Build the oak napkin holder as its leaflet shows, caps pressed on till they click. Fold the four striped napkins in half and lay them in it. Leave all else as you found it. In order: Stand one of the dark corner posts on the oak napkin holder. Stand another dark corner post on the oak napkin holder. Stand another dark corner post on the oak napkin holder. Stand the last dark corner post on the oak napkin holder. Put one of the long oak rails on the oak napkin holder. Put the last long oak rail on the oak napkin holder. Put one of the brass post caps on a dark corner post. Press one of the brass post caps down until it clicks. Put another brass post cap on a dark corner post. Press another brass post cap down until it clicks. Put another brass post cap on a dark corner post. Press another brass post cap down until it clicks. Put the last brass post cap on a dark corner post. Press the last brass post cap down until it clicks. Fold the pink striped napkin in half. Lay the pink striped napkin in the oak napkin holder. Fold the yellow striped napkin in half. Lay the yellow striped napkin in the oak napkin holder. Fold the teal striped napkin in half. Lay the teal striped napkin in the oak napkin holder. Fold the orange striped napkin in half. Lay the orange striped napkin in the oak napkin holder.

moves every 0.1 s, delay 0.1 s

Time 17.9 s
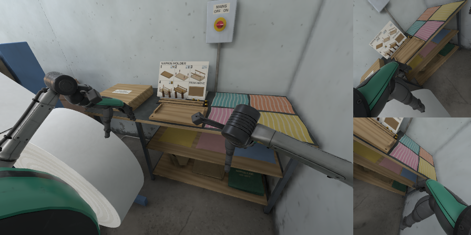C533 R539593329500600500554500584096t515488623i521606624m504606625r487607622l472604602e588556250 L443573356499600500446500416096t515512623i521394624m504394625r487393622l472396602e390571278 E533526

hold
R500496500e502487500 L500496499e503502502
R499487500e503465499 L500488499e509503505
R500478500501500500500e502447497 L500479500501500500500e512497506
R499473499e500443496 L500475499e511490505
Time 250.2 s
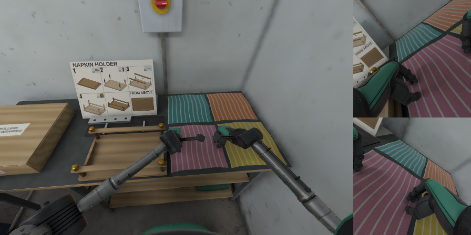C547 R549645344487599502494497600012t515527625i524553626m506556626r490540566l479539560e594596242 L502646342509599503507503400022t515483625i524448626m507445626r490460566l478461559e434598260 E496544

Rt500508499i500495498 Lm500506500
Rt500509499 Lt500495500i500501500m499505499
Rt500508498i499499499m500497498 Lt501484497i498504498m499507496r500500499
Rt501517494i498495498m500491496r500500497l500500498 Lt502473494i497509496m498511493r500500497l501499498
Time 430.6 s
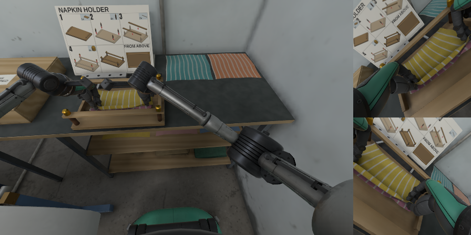C553 R471606350500600499483501599000t515537624i524552626m506551626r490540566l479539559e547580285 L419607346500600493496493400000t515461626i525447627m506446627r490460566l479461560e383563248 E496544

Rt500506500 Lt502477493i497509497m499509495r500499498l500500498
R500499500t500506498i499496499m500497498 Lt503468489i496511495m498511493r500500497l501500497
Rt501516495i497492497m499492496r500500498l500500499 Lt503468488i496512495m498513493
Rt502524491i495488495m499488493r500500497l500500497 Lr500500497l501499497
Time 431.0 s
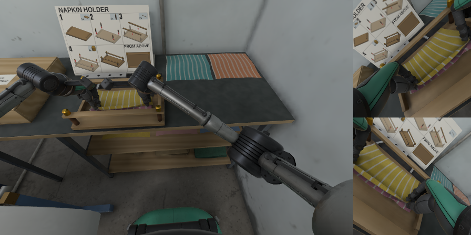C553 R471606350500600499483501599000t515537626i525550626m506550627r490540566l479539559e547580285 L419607346500600493496493400000t514461626i524449626m506447627r490459564l479461558e383563248 E496544

Rt503526490i495487495m499486493 Lr500500497
Rr500500497 L499500500l500500497
Rr499500497l501501498 Lr500500497l500500498
Rl501501498 Ll500500498
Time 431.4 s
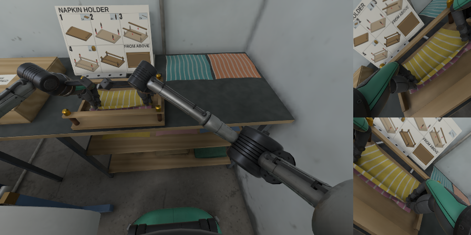C553 R470606350500600499483501599000t516538625i525548625m504547626r491540563l479539556e547580285 L419606346500600493496493400000t513460626i523448626m503448626r490460561l479460555e383563248 E496544

Rr500500497l501501498 Lr500499497l500499498
Rl500500498 Ll500499498
Rr500501497l500500498
Rl500500498 Lr500499499l500499499
Rr500501498l500501498 Ll500499499
Rr500501498 Lr499499499
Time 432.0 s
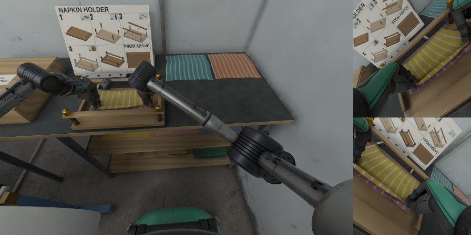C553 R470606350500600499484501599000t516538625i525547625m504547626r490541558l479540552e547580285 L419606346500600493496493400000t513460626i523448626m503448626r490459557l478459552e383563248 E496544

Lr499499499l500499499
Rr499501499l500501499
Rr499501499 Lr500499499
hold
hold
Rr500501500
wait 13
R501501501498500500500
R501502501496500499500 L499501500498500500500
